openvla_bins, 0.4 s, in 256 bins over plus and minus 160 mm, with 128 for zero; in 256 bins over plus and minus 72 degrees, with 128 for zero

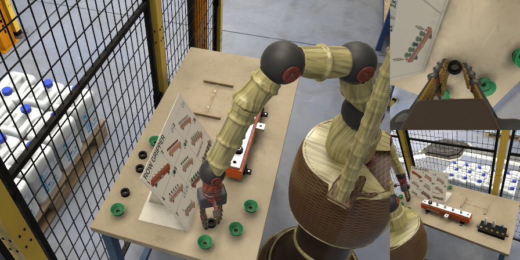R 58 322 1482, 2 69 72, 98 -17 14, 33. Base. Camera 2136, -2 -69 -72

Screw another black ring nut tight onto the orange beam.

130 100 110 128 120 120 44 128 128 128
